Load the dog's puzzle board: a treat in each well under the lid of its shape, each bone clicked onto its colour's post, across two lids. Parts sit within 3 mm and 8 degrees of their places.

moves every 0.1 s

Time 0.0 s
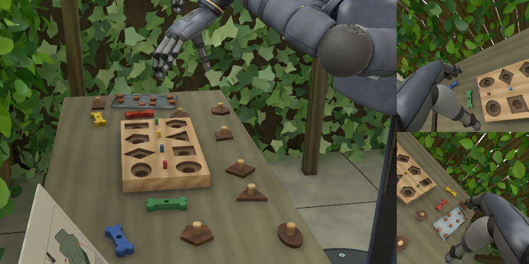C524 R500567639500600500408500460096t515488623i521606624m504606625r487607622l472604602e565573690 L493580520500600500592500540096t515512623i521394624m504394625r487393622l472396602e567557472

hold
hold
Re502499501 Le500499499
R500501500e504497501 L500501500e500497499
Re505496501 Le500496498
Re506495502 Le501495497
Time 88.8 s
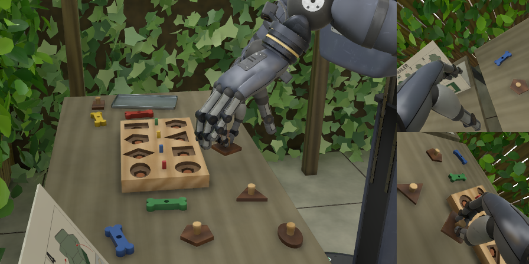C524 R517626530494600499422495437006t516536624i524558625m506556624r490540561l479539555e537611621 L517580434500600500595500532096t515512623i521394624m504394625r487393622l472396602e617548422

R456493513500519500500
R460498512501519500500t500509497r500501497l500501498
R465500510501519501500
R472502508500519501500
R478504506500518500500r499501498l500501498e497500491
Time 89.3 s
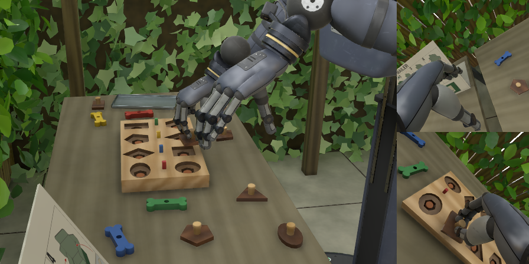C524 R497625537495600501405495469007t516536624i524558625m507556625r490541558l479540553e535610617 L517580434500600500595500532096t515512623i521394624m504394625r487393622l472396602e617548422

R486506504500514500500
R492507502500510501500
Rr500502499l500501499
R500501501
hold
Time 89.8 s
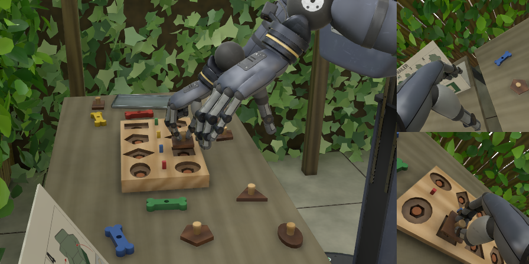C524 R493627538494600502401495484007t516536624i524558625m507556625r490543556l478542551e535611615 L517580434500600500595500532096t515512623i521394624m504394625r487393622l472396602e617548422

hold
R501504501500499500500
R501508501500498500500
R501509501500497500500
R501508501
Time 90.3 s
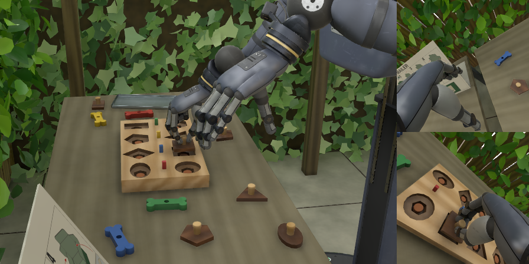C524 R493630538494600502402495481007t516536624i524558625m507556625r490543556l478542550e536611616 L517580434500600500595500532096t515512623i521394624m504394625r487393622l472396602e617548422

R500507501
R500507500
R500507500
R500506500
R500505500
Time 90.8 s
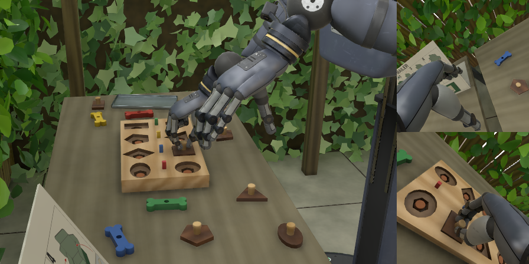C524 R493634538494600502402495481007t516536624i524558625m507556625r490543556l478542550e537612618 L517580434500600500595500532096t515512623i521394624m504394625r487393622l472396602e617548422

R500505500
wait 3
Rt500505499i499497499m500498499
Rt500501500i500499500m500499500
Rt500498500i500502500m500502500
Rt500498500i500503500m500503500
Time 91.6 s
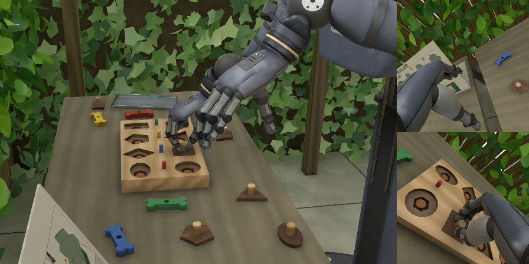C524 R493635538494600502402495481010t515534624i524559625m506557625r490543556l478542550e538612618 L517580434500600500595500532096t515512623i521394624m504394625r487393622l472396602e617548422

Rt500498500i500503500m500503500
Rt500498500m500502500
Rt500499500m500504500r500498502l500499502
Rt500499500i500501500r500499504l500499503
R500496500r500497505l501498506
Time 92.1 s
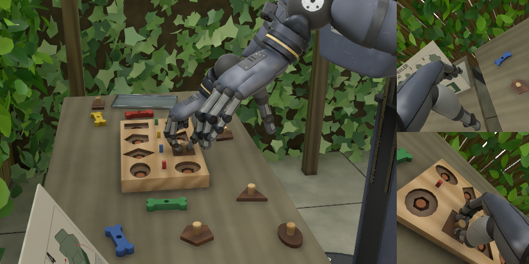C524 R493635538494600502402495481015t515532624i524562625m507562625r490541558l478541553e538612618 L517580434500600500595500532096t515512623i521394624m504394625r487393622l472396602e617548422

R500488501t500499500r500499506l501499503
R502482504500497500500t500494500i500506500m500506500
R506480508500493500500t500494500r500500504l501499503
R511484516500489500500r500500502
R516490525500485500500r500500502
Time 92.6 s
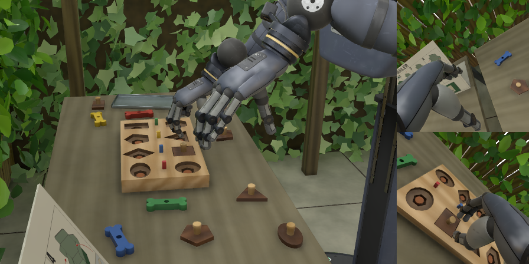C524 R497626543494600501405494469027t515526624i524568625m507568625r490540565l479539558e536610623 L517580434500600500595500532096t515512623i521394624m504394625r487393622l472396602e617548422

R519495530500483500500t500499500l500500502e504487550
R520498532500482500500r500500501
R520500532500482500500
R521500531500482499500
R521501530500482499500
